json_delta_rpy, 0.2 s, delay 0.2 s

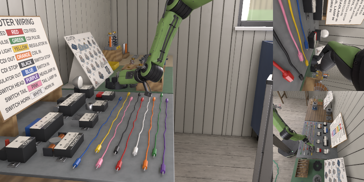R 0 -692 54, -74 -44 -52, 44 -89 13, 8, tips 15 30 124, 15 63 125, 6 43 74, -10 40 66. Base. Camera 937 -43 358, -81 -52 -28, -54 84 0

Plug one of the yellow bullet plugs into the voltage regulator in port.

{"arm": {"position": {"x": -3.8, "y": -1.1, "z": -15.5}, "rotation": {"roll": 1.8, "pitch": -0.4, "yaw": -1.1}, "grip": 0.09}}
